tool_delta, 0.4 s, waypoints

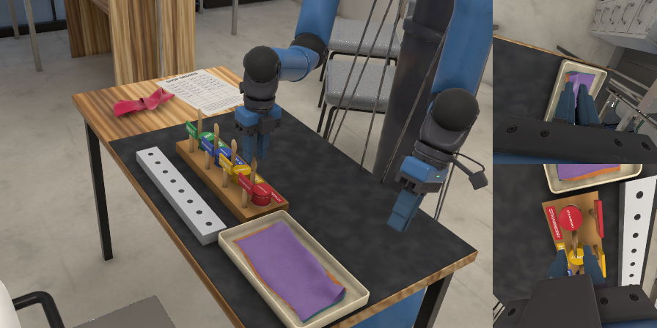R 56 650 1015, -1 100 -1, -85 -1 -53, 27. L 313 601 731, -30 91 -27, -68 -41 -61, 9. Base. Camera 790, 3 56 83, 100 -6 0

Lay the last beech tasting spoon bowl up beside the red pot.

R491488471487500500526 L500500500500500500551 B500500500
